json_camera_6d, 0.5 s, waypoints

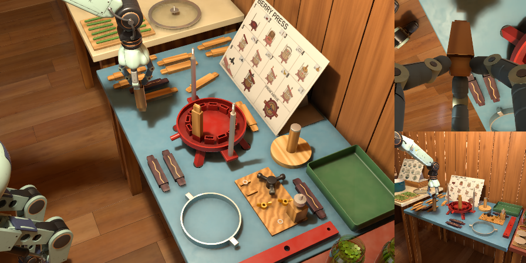R -184 -148 1423, 1 68 74, 89 33 -32, 16, tips 0 -20 146, 16 11 145, -8 5 142. Base. Camera 1136, -1 -68 -73
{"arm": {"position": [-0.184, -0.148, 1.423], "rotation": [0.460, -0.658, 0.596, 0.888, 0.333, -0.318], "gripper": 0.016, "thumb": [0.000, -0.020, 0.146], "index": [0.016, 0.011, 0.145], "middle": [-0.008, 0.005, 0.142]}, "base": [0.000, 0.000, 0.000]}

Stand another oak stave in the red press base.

{"arm": {"position": [-0.091, -0.131, 1.347], "rotation": [0.965, -0.203, 0.167, 0.263, 0.706, -0.658], "gripper": 0.001, "thumb": [0.000, -0.012, 0.143], "index": [0.009, 0.001, 0.141], "middle": [-0.008, 0.005, 0.142]}, "base": [0.000, 0.000, 0.000]}
